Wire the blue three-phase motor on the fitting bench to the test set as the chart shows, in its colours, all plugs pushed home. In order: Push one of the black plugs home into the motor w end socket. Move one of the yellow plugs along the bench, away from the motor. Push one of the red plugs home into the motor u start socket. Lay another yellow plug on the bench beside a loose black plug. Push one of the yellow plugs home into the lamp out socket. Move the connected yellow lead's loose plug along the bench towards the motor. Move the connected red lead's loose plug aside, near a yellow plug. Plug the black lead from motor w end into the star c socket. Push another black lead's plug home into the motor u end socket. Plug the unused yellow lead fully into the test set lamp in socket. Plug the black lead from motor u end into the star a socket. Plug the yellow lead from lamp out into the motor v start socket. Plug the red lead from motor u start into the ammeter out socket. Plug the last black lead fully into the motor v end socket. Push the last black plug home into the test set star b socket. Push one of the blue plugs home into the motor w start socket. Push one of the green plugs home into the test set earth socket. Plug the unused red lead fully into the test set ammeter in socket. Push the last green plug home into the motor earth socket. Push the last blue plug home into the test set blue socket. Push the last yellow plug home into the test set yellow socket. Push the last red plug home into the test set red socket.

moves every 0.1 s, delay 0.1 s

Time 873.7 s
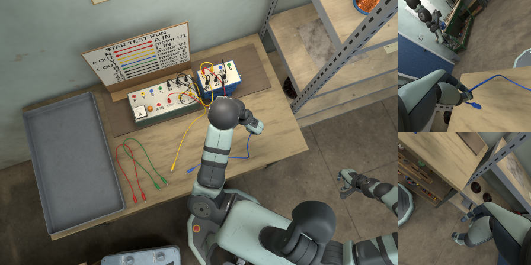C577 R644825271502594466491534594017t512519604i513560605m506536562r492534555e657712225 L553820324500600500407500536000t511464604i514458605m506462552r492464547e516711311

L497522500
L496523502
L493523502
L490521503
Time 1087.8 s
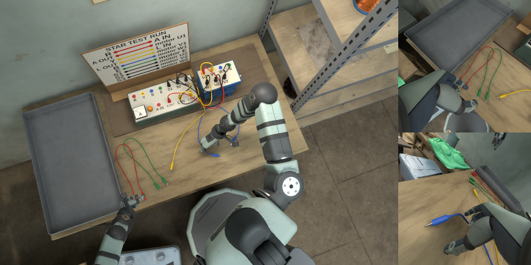C577 R511856314506599487408500460052t513495604i513583605m505536562r492534556e553743336 L440815257556565551576435500017t513481604i513440605m505463562r492466556e432718182

R500486499t500502500i500498500
R501491499
R501496499
Ri500501500
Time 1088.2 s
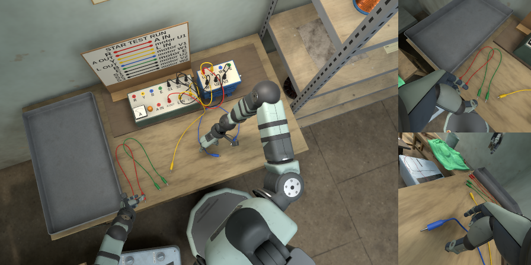C577 R510851314506599488408500460047t513499605i513580605m505536562r492534556e554739336 L440814257556565551576435500017t513481604i513440605m505463562r492466556e432718182

hold
hold
R504495502497503500500t500504500i500496500
R508491504494506500500t500508500i500493500
R515490509491509500500t500511500i500490500
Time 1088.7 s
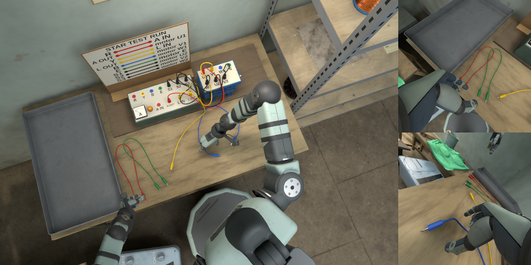C577 R511850315506599486407500462047t513499604i513580605m505536562r492534556e555738336 L440815257556565551576435500017t513481604i513440605m505463562r492466556e432718182

R522491512488511499500t500511500i500489500
R525494514487513499500t500511500i500489500
R525496515487513499500t500510500i500490500
R525498515487513499500t500502500i500497500
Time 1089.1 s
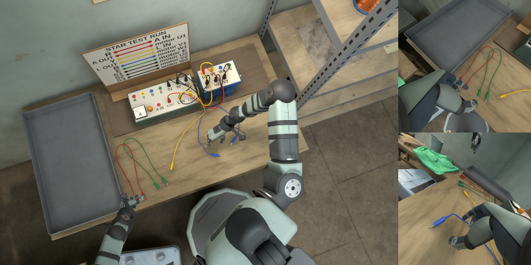C577 R519846319503595469403496478028t513511604i513567606m505536562r492534556e568738337 L440814257556565551576435500017t513481604i513440605m505463562r492466556e432718182

R525500514487513499500t501508499i501491498m500500498r500500498
R525502514487513499500t500499500i500498500m500500501r500499500
R525504514487512499500t500502500m500500501r500500501
R525507514487513500500t500504500i500496500m500500501r500500501
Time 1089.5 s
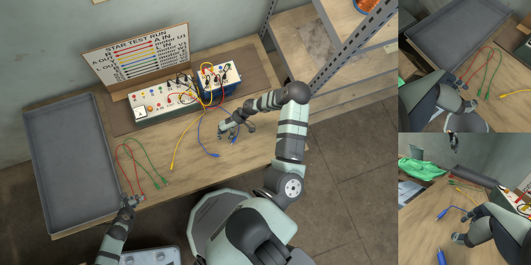C577 R529846325496587451400495499016t513519604i513559605m505536561r492534555e581743337 L440814257556565551576435500017t513481604i513440605m505463562r492466556e432718182

R523509513487513500500t499500500i499500500
R520511511488511499500t499500500i500501500
R517512509490510499500t500499500
R511513506493508499500i500501500
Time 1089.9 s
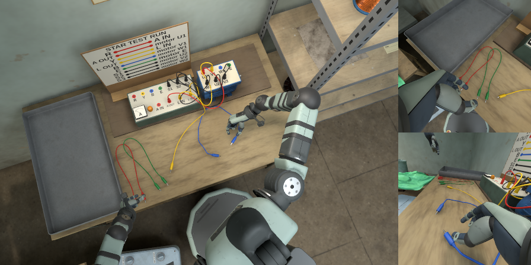C577 R539850331486576436402497518016t512519604i513559605m505536562r492534556e591753335 L440814257556565551576435500017t513481604i513440605m505463562r492466556e432718182

R506511502495505500500
R503507500498503500500
R501502499500501500500
R499499499
